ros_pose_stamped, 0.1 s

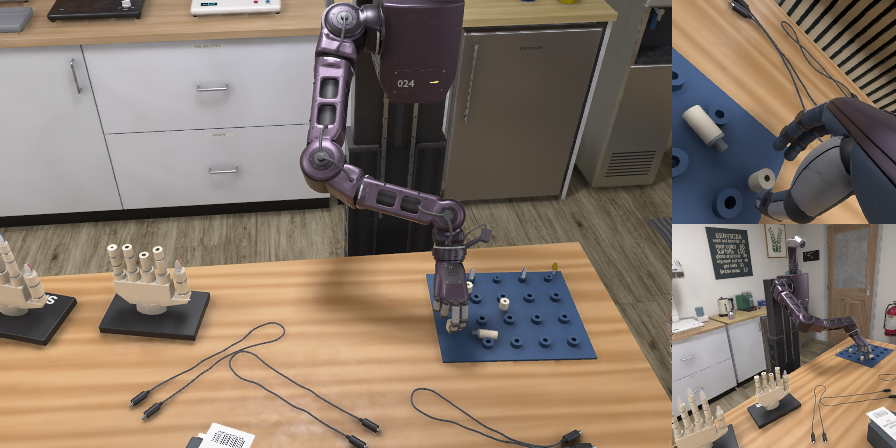R 547 7 916, 0 0 -100, 100 -6 0, 37, tips 12 15 104, 20 64 105, 5 64 105, -9 34 55, -18 33 49. Base. Camera 1409 -302 1877, -77 7 -63, 9 100 0
pose: {position: {x: 0.5466, y: 0.0074, z: 0.9156}, orientation: {x: 0.727, y: 0.686, z: 0.001, w: 0.001}}
gripper: {position: 0.0365}
thumb: {thumb_x: 0.0124, thumb_y: 0.0148, thumb_z: 0.1041}
index: {index_x: 0.0200, index_y: 0.0639, index_z: 0.1048}
middle: {middle_x: 0.0052, middle_y: 0.0639, middle_z: 0.1054}
ring: {ring_x: -0.0087, ring_y: 0.0341, ring_z: 0.0552}
little: {little_x: -0.0182, little_y: 0.0335, little_z: 0.0491}
base: {forward: 0.0000, left: 0.0000, turn_left: 0.000}

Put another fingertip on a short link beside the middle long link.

pose: {position: {x: 0.5460, y: 0.0068, z: 0.9121}, orientation: {x: 0.727, y: 0.686, z: 0.001, w: 0.002}}
gripper: {position: 0.0342}
thumb: {thumb_x: 0.0124, thumb_y: 0.0178, thumb_z: 0.1046}
index: {index_x: 0.0200, index_y: 0.0613, index_z: 0.1053}
middle: {middle_x: 0.0052, middle_y: 0.0609, middle_z: 0.1054}
ring: {ring_x: -0.0087, ring_y: 0.0342, ring_z: 0.0548}
little: {little_x: -0.0179, little_y: 0.0334, little_z: 0.0490}
